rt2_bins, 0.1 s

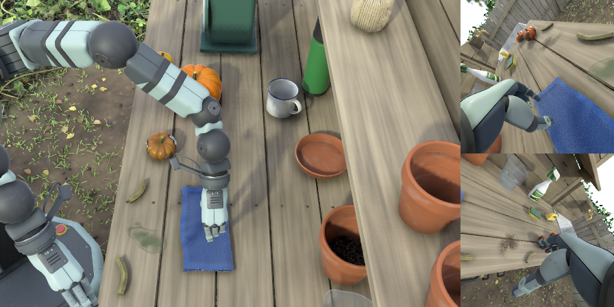R 580 3 1073, 0 0 -100, 100 0 0, 81, tips 13 -10 103, 18 89 104, 3 90 105, -11 90 102. L 605 308 949, -3 3 -100, -77 64 4, 23, tips 12 -15 104, 12 -64 105, 6 -37 62, -9 -34 55. Camera 1013 -95 1909, -43 47 -77, 71 71 5

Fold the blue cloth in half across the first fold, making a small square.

0 128 128 128 128 128 128 0 128 128 128 128 128 128 128 128 128 128 128 128 139 119 125 129 130 128 184 128 128 128 128 128 128 128 128 128 128 128 128
